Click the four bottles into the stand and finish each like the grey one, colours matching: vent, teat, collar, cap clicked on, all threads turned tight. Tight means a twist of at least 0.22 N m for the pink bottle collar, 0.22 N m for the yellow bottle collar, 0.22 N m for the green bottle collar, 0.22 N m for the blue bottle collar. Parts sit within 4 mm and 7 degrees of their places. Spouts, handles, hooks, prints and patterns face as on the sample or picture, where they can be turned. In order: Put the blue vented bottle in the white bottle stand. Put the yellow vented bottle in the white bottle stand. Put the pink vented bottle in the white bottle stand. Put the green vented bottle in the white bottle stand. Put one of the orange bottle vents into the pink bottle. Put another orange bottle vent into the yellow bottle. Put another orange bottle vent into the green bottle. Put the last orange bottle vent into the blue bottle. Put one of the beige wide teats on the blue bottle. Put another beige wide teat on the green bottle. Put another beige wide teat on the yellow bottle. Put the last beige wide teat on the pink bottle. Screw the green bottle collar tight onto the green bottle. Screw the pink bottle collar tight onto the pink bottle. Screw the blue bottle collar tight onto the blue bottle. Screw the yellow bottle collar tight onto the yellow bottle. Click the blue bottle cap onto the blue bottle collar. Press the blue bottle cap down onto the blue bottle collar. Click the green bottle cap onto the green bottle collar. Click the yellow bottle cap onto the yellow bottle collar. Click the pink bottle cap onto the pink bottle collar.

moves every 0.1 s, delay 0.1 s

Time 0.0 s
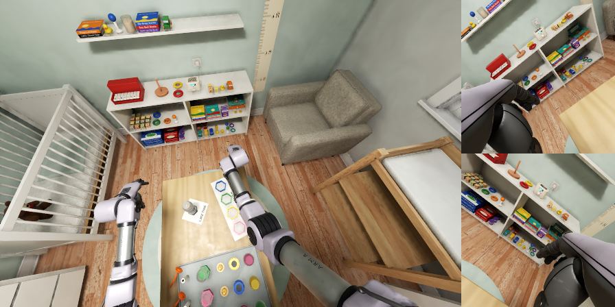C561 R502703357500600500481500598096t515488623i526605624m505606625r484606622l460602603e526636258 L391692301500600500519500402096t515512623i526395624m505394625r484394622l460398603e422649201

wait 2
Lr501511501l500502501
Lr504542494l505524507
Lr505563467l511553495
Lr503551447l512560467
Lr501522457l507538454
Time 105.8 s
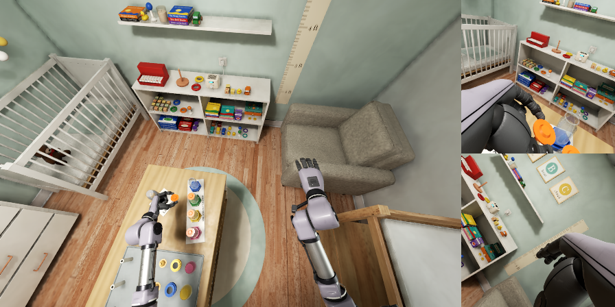C561 R584659311530582549482455587096t515488623i526605624m505606625r484606622l460602603e588647189 L432702298563567540561490421021t514479624i523430626m505456570r489459562l473462556e443653183

L522487545508503485500
L522489544508503485500
L517495536506503488500
L512500526504502491500
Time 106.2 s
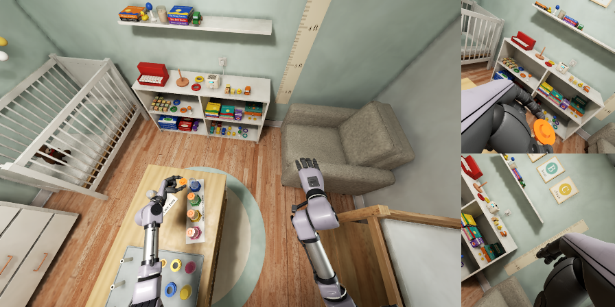C561 R584659311530582549482455587096t515488623i526605624m505606625r484606622l460602603e588647189 L443695319579544544553487416021t514479624i523430626m505456570r489459562l473462556e443653204

L507502515502501495500
hold
hold
hold
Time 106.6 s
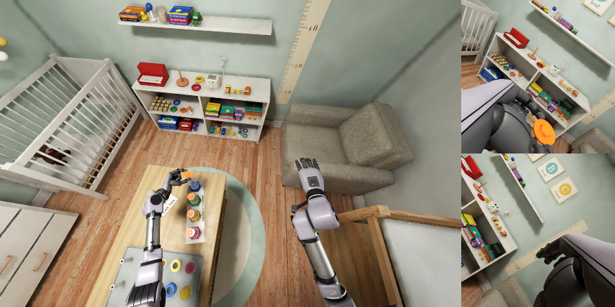C561 R584659311530582549482455587096t515488623i526605624m505606625r484606622l460602603e588647189 L446695325582537543551486415021t514479624i523430626m505456570r489459562l473462556e443652208

L499513499
L499527499500499500500
L499535499
L499537500
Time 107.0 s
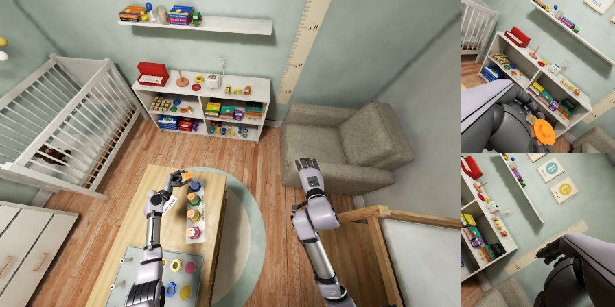C561 R584659311530582548482455587096t515488623i526605624m505606625r484606622l460602603e588647189 L446703324582537544552486416021t514479624i523430626m505456570r489459562l473462556e442651211

L499534500
L500527500
L500521500
L500515500
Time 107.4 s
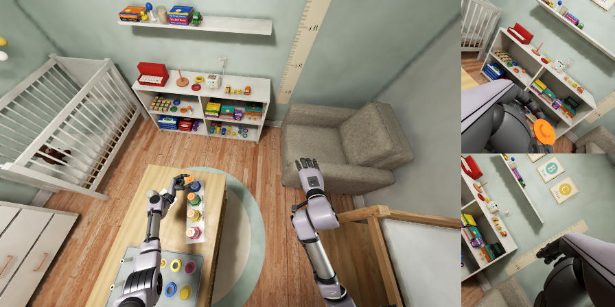C561 R584659311530582549482455587096t515488623i526605624m505606625r484606622l460602603e588647189 L446716324582537544552486416021t514479624i523430626m505456570r489459562l473462556e438648220

L499508500
hold
hold
hold
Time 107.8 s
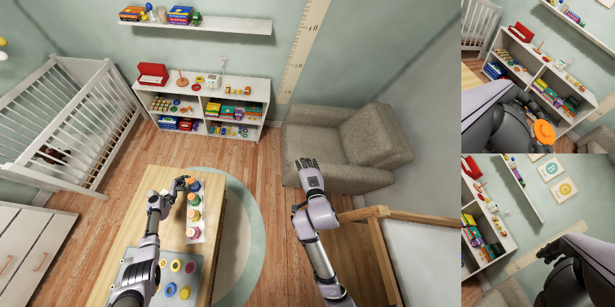C561 R584659311530582549482455587096t515488623i526605624m505606625r484606622l460602603e588647189 L445719324582537544552486416021t514479624i523430626m505456570r489459562l473462556e438647223

Lt502497500i500503499m500500499l500500499
L500501500t501499500i500501500m500500499l500500499
Lt500501500i500499500m500500501l500500501
Lm500500501l500500501
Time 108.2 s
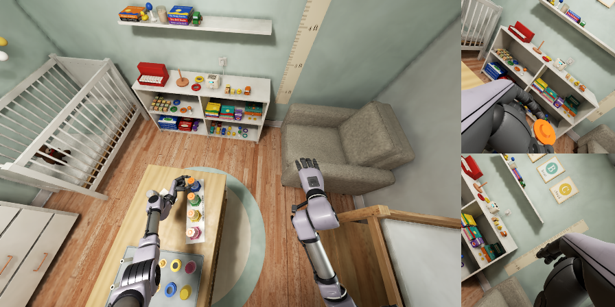C561 R584659311530582549482455587096t515488623i526605624m505606625r484606622l460602603e588647189 L445719324582537544552486416022t515480624i523429626m505456569r489459562l473462556e438647223

Lt499501500i500499500
Lt500501500i500499500
Lt500503500i500497500
Lt500503500i500497500
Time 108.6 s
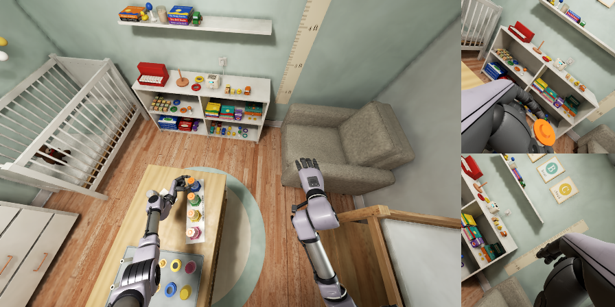C561 R584659311530582549482455587096t515488623i526605624m505606625r484606622l460602603e588647189 L445719324582537544552486416024t515481624i523427626m505456570r489459562l473462557e438647223

Li500496500m500500501r500500501l500500501
Lt501500500i500498500m500500502r500501503l500500502
Lm500500503
Lr500501503
Lm500500502l500500501
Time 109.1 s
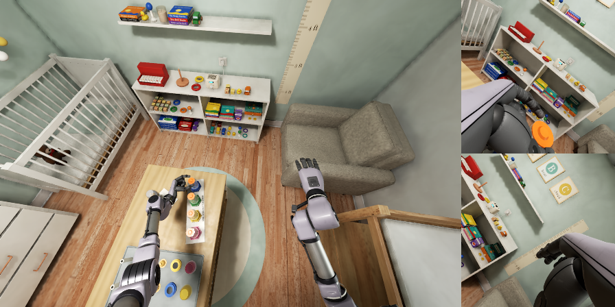C561 R584659311530582549482455587096t515488623i526605624m505606625r484606622l460602603e588647189 L445719324582537544552486416027t515483624i523424626m505456573r489460565l473462559e438647223

hold
L500499499
L500495495500498500500
L499490489500495500500
L498489479500489500500
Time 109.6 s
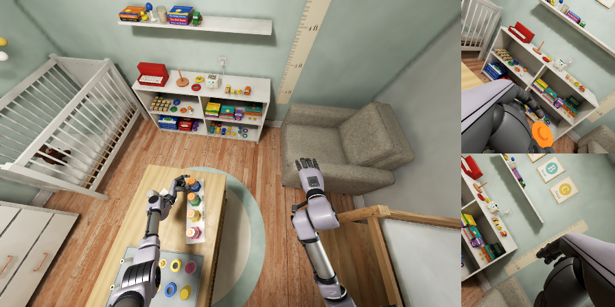C561 R584659311530582549482455587096t515488623i526605624m505606625r484606622l460602603e588647189 L445718323581538546554486417027t515483624i523424626m505456574r489460566l473462559e440650216

L496488473500484500500
L497489473500484499500
L498490481501488499500
L499493491501493500500
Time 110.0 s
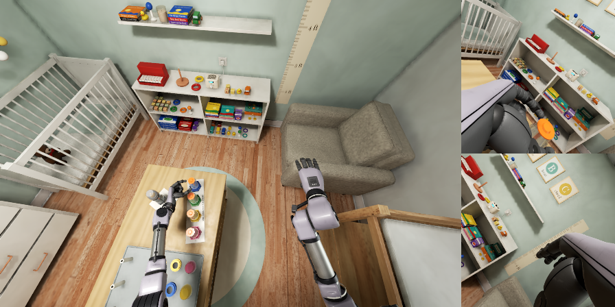C561 R584659311530582548482455587096t515488623i526605624m505606625r484606622l460602603e588647189 L443713314570538560569486429027t515483624i523424626m505456574r489460566l473462559e448654197

hold
L500499500
hold
hold
